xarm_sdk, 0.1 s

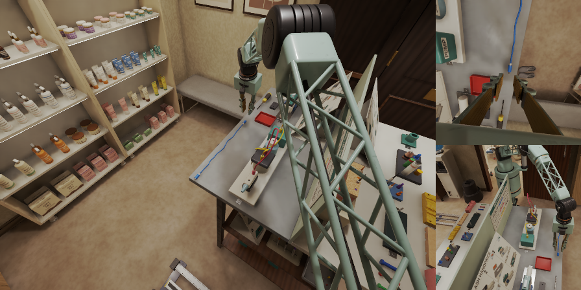R 897 634 107, 19 0 -98, -1 100 0, 32. Base. Camera 45 255 808, 55 38 -74, 57 -82 0
arm.set_servo_cartesian([896.7, 634.0, 107.3, -180.0, 10.9, -179.3])
arm.set_gripper_position(152)
base.move(0.0, 0.0, 0.0)

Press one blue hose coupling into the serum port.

arm.set_servo_cartesian([897.1, 634.0, 107.2, -180.1, 11.0, -179.5])
base.move(0.0, 0.1, 0.0)
